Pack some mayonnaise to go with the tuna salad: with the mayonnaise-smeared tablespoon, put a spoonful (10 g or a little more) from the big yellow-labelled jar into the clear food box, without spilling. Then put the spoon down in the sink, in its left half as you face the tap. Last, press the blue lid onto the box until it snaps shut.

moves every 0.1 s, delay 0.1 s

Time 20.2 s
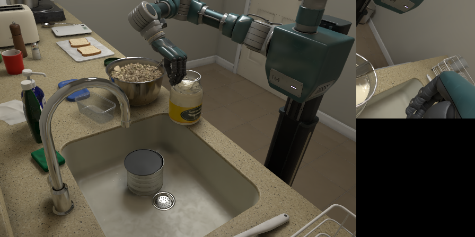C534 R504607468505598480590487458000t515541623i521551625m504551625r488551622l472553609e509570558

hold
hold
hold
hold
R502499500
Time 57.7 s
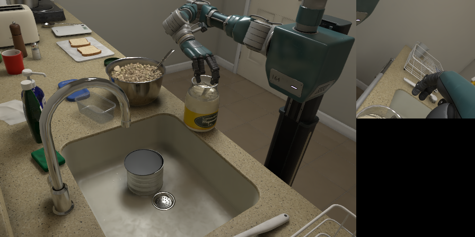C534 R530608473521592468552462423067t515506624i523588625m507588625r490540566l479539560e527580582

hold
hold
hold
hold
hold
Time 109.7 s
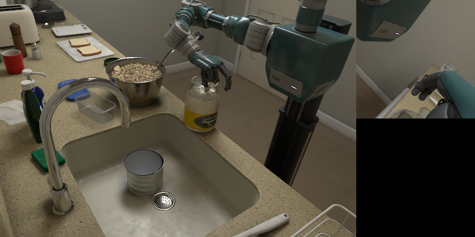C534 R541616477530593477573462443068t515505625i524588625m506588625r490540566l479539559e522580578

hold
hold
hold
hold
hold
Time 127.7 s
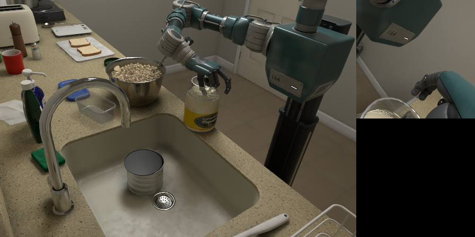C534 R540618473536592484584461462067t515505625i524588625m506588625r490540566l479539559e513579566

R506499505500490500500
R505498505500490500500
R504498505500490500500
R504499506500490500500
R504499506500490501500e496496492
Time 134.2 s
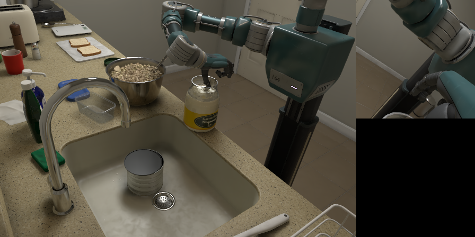C534 R544615489535592518581461544067t515505625i524588625m506588625r490540566l479539559e503576545

R504495502501496500500
R504495502501497501500
R504495501
R503495500
R503496500
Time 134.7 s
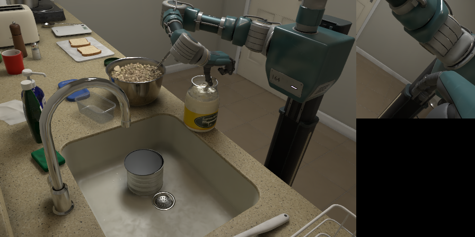C534 R545612490533592520579461547067t515505625i524588625m506588625r490540566l479539559e502575544

R503496500
hold
hold
hold
R502500499499504501500
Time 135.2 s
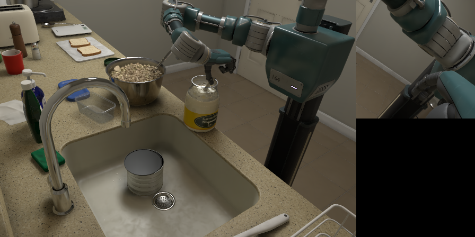C534 R546611490533592520579461547067t515505625i524588625m506588625r490540566l479539559e503575544

R503499498499508502500
R504499497499512502500e506496514
R505499496499514503500
R505498495499514504500
R505498495499514503500
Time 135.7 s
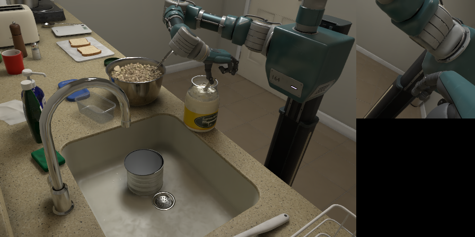C534 R547611488532594512589466531067t515505625i524588625m506588625r490540566l479539559e505573551

R505499495499514503500
R504499496499515504500
R504499496499514504500
R503499496499514504500
R503500495500514504500
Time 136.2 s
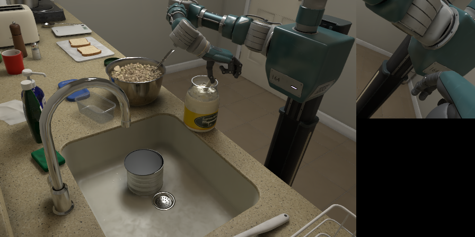C534 R548611486528596502596472507067t515505625i524588625m506588625r490540566l479539559e509574559

R503500495500514504500
R503499495500514503500
R503499495500515504500
R503499495501515504500
R502500495501514504500e510497515
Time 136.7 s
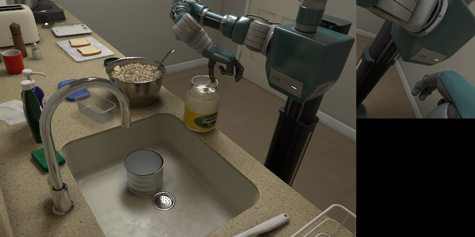C534 R548610483521598496596479481067t515505625i524588625m506588625r490540566l479539559e513575566

R501500495501514503500
R501499495501514503500
R501499495501514504500
R501499495501514504500
R501500496501514503500
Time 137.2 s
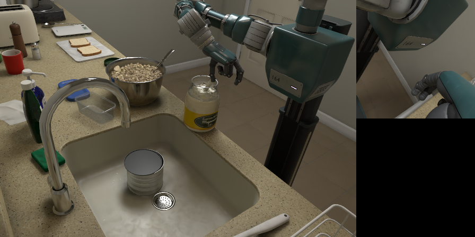C534 R548610480514599494589485456067t515505625i524588625m506588625r490540566l479539559e517574571

R500500496502514503500
R500500495502515504500
R500500495502514504500
R500500496502512503500
R500500497502510502500
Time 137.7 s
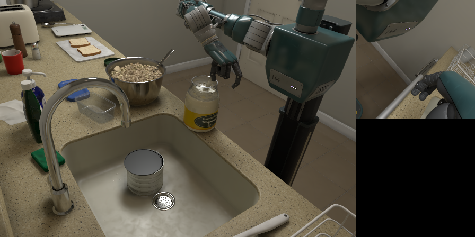C534 R547610478506600495576492435067t515505625i524588625m506588625r490540566l479539559e519574574

R501500498501506501500
R501500499
hold
hold
hold
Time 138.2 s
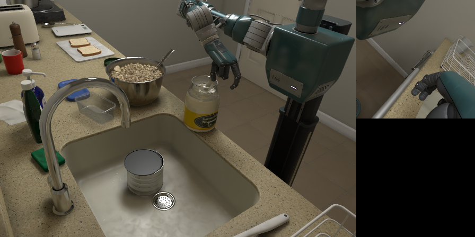C534 R546611478505600495572493431067t515505625i524588625m506588625r490540566l479539559e520574575

hold
hold
hold
hold
hold
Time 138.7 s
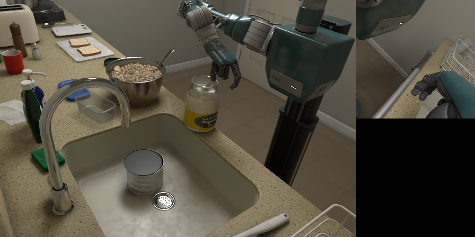C534 R546611478505600495572493431067t515505625i524588625m506588625r490540566l479539559e520574575

hold
hold
hold
hold
hold
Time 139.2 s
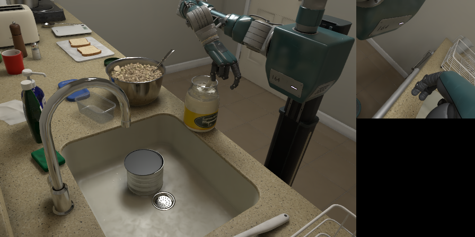C534 R546611478505600495572493431067t515505625i524588625m506588625r490540566l479539559e520574575

hold
hold
hold
hold
hold
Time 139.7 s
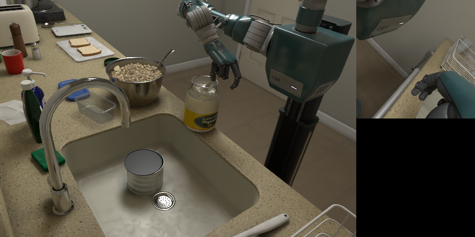C534 R546611478505600495572493431067t515505625i524588625m506588625r490540566l479539559e520574575

hold
hold
hold
hold
hold
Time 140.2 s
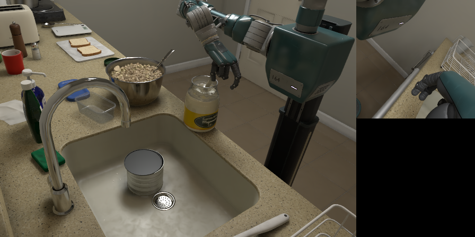C534 R546611478505600495572493431067t515505625i524588625m506588625r490540566l479539559e520574575

hold
hold
hold
hold
hold
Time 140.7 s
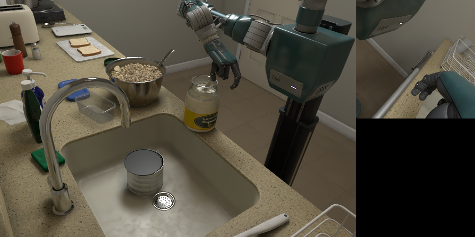C534 R546611478505600495572493431067t515505625i524588625m506588625r490540566l479539559e520574575

hold
hold
hold
hold
hold
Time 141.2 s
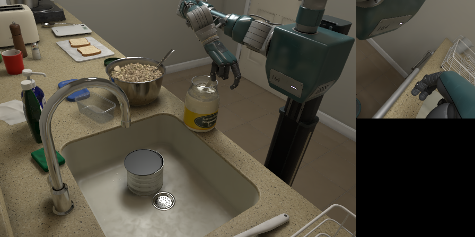C534 R546611478505600495572493431067t515505625i524588625m506588625r490540566l479539559e520574575

hold
R502499499
R503497499
R503496500
R503497501
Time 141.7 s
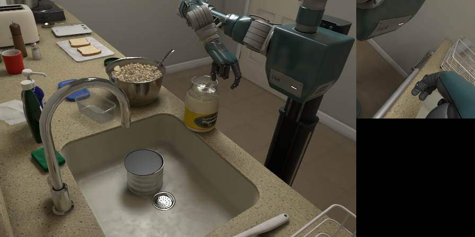C534 R547610478505600495572493431067t515505625i524588625m506588625r490540566l479539559e520574574

R503497501
R502497501
hold
hold
hold
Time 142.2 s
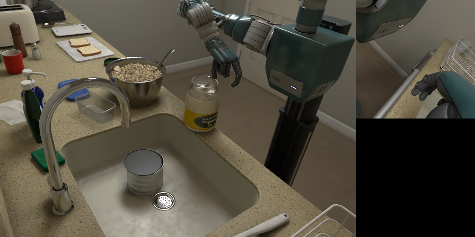C534 R547609478505600495572493431067t515505625i524588625m506588625r490540566l479539559e520574575

hold
R502500500
hold
hold
hold
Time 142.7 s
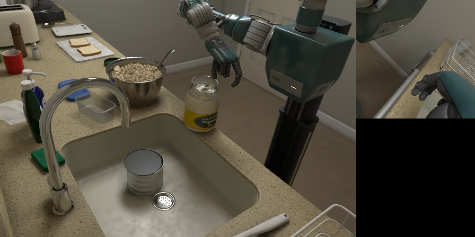C534 R547609479505600495572493431067t515505625i524588625m506588625r490540566l479539559e520574575

hold
hold
hold
hold
hold
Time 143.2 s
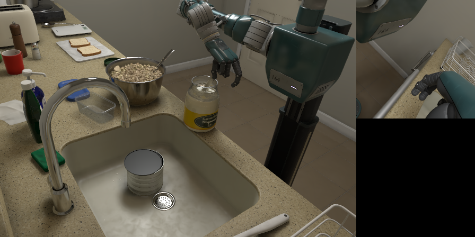C534 R547609479505600495572493431067t515505625i524588625m506588625r490540566l479539559e520574575

hold
hold
hold
hold
hold
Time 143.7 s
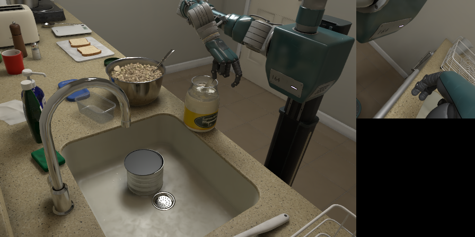C534 R547609479505600495572493431067t515505625i524588625m506588625r490540566l479539559e520574575

hold
hold
hold
hold
hold
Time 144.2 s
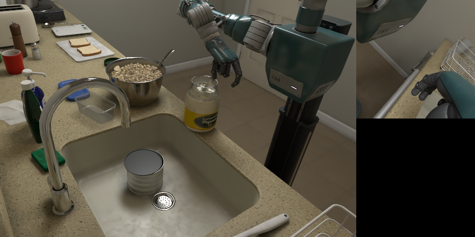C534 R547609479505600495572493431067t515505625i524588625m506588625r490540566l479539559e520574575

hold
hold
hold
hold
hold
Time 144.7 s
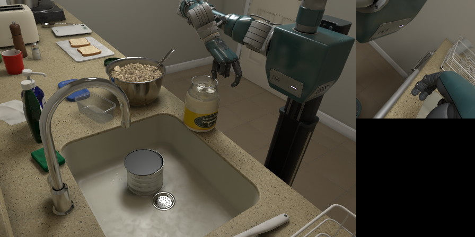C534 R547609479505600495572493431067t515505625i524588625m506588625r490540566l479539559e520574575

hold
hold
hold
hold
hold
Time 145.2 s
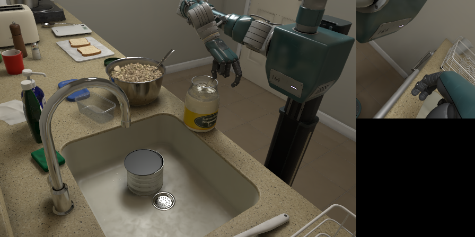C534 R547609479505600495572493431067t515505625i524588625m506588625r490540566l479539559e520574575

hold
hold
hold
hold
hold
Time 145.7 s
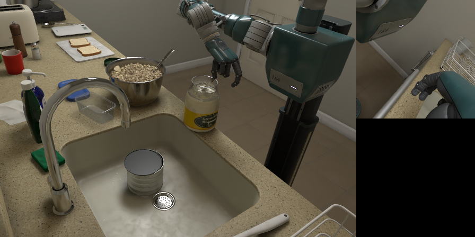C534 R547609479505600495572493431067t515505625i524588625m506588625r490540566l479539559e520574575

hold
hold
hold
hold
hold
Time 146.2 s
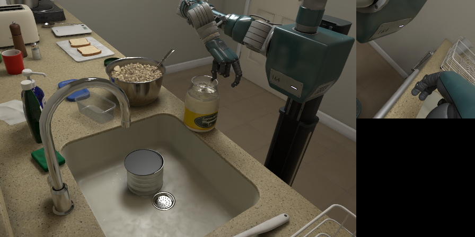C534 R547609479505600495572493431067t515505625i524588625m506588625r490540566l479539559e520574575

hold
hold
hold
hold
hold
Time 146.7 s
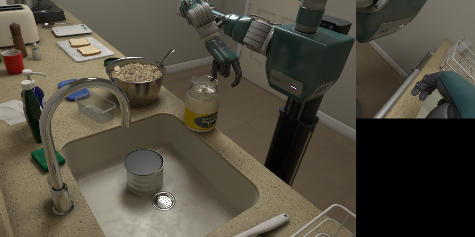C534 R547609479505600495572493431067t515505625i524588625m506588625r490540566l479539559e520574575

hold
hold
hold
hold
hold
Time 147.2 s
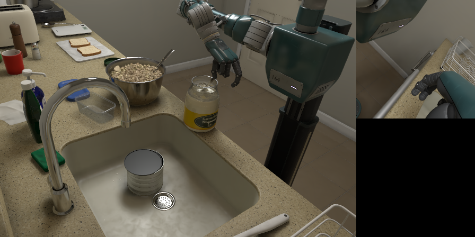C534 R547609479505600495572493431067t515505625i524588625m506588625r490540566l479539559e520574575

hold
hold
hold
hold
hold
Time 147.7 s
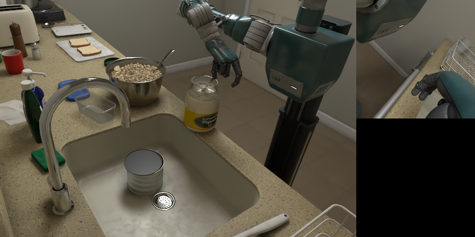C534 R547609479505600495572493431067t515505625i524588625m506588625r490540566l479539559e520574575

hold
hold
hold
hold
hold
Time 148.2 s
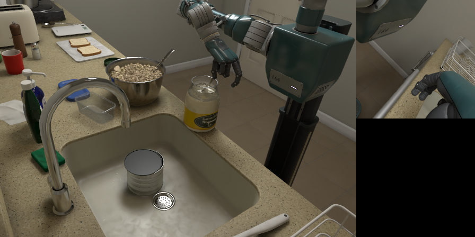C534 R547609479505600495572493431067t515505625i524588625m506588625r490540566l479539559e520574575

hold
hold
hold
hold
hold
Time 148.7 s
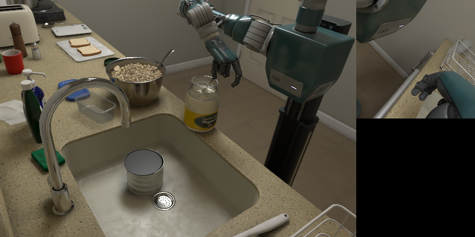C534 R547609479505600495572493431067t515505625i524588625m506588625r490540566l479539559e520574575

hold
hold
hold
hold
hold
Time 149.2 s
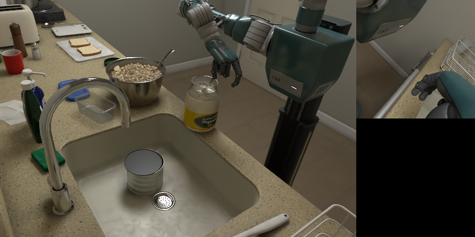C534 R547609479505600495572493431067t515505625i524588625m506588625r490540566l479539559e520574575

hold
hold
hold
hold
hold
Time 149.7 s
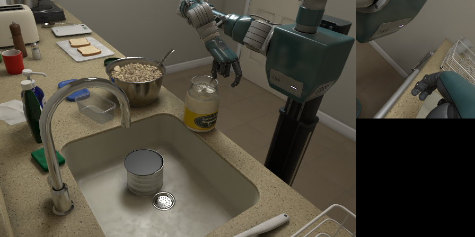C534 R547609479505600495572493431067t515505625i524588625m506588625r490540566l479539559e520574575

hold
hold
hold
hold
hold
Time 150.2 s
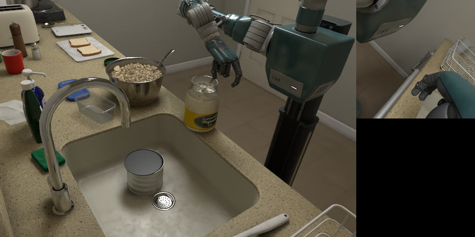C534 R547609479505600495572493431067t515505625i524588625m506588625r490540566l479539559e520574575

hold
hold
hold
hold
hold
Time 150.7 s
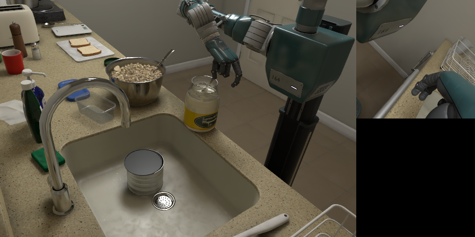C534 R547609479505600495572493431067t515505625i524588625m506588625r490540566l479539559e520574575

R501501499
R501502499
hold
hold
hold
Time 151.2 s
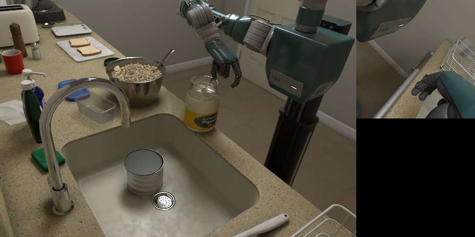C534 R547609478505600495572493431067t515506625i524588625m506588625r490540566l479539559e520574575

Rt499500500
hold
hold
hold
hold
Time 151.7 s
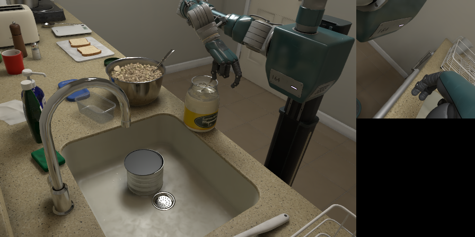C534 R547609478505600495572493431067t515506625i524588625m506588625r490540566l479539559e520574575

hold
hold
hold
hold
hold
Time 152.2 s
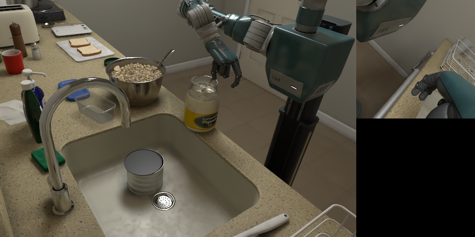C534 R547609478505600495572493431067t515506625i524588625m506588625r490540566l479539559e520574575

hold
hold
hold
hold
hold
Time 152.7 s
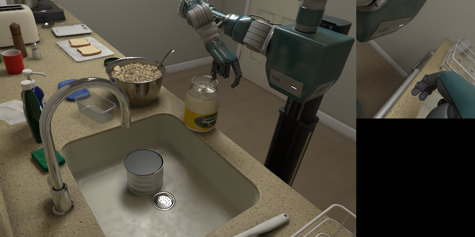C534 R547609478505600495572493431067t515506625i524588625m506588625r490540566l479539559e520574575

hold
hold
hold
hold
hold
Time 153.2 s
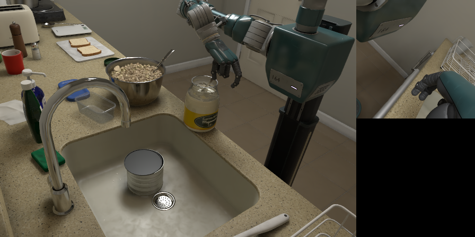C534 R547609478505600495572493431067t515506625i524588625m506588625r490540566l479539559e520574575

hold
hold
hold
hold
hold
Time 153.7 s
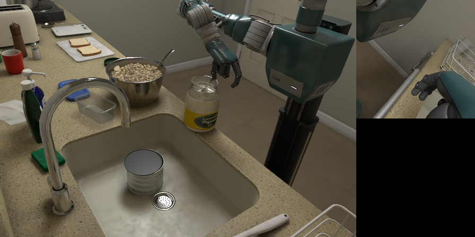C534 R547609478505600495572493431067t515506625i524588625m506588625r490540566l479539559e520574575

hold
hold
hold
hold
hold
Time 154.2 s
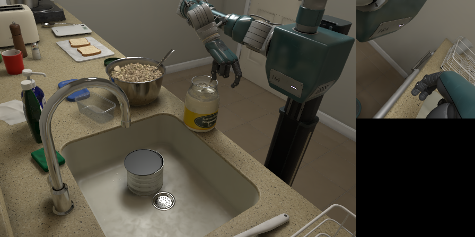C534 R547609478505600495572493431067t515506625i524588625m506588625r490540566l479539559e520574575

hold
hold
hold
hold
R501501501
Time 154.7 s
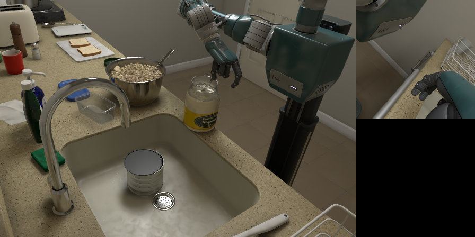C534 R547609478505600495572493431067t515506625i524588625m506588625r490540566l479539559e520574575

hold
R501501502
R501500503
R501500503
R501500502
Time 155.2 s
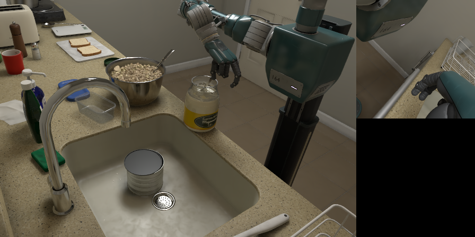C534 R547610480505600495572493431067t515506625i524588625m506588625r490540566l479539559e521575576

R501500501
hold
hold
hold
hold
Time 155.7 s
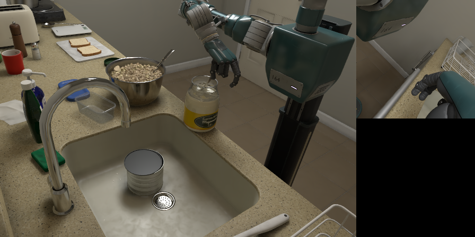C534 R546610480505600495572493431067t515506625i524588625m506588625r490540566l479539559e521575577

hold
hold
hold
hold
hold
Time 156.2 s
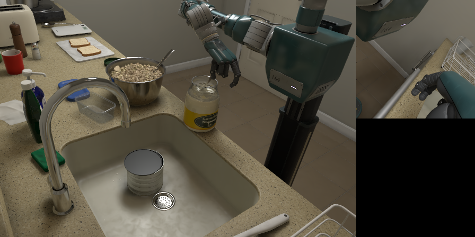C534 R546610480505600495572493431067t515506625i524588625m506588625r490540566l479539559e521575577

hold
hold
hold
hold
hold
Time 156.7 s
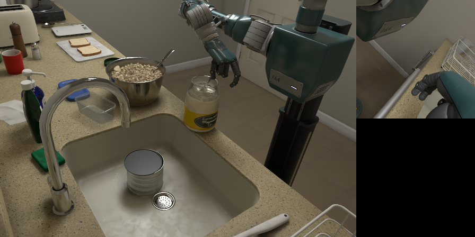C534 R546610480505600495572493431067t515506625i524588625m506588625r490540566l479539559e521575577

hold
hold
hold
hold
hold
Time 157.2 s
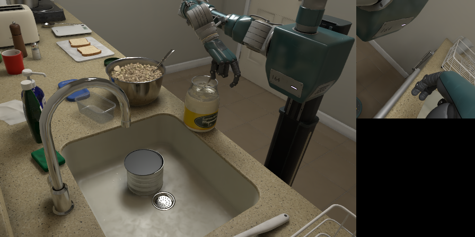C534 R546610480505600495572493431067t515506625i524588625m506588625r490540566l479539559e521575577

hold
hold
hold
hold
hold
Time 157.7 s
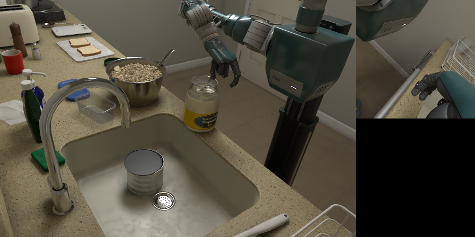C534 R546610480505600495572493431067t515506625i524588625m506588625r490540566l479539559e521575577

hold
hold
hold
hold
hold
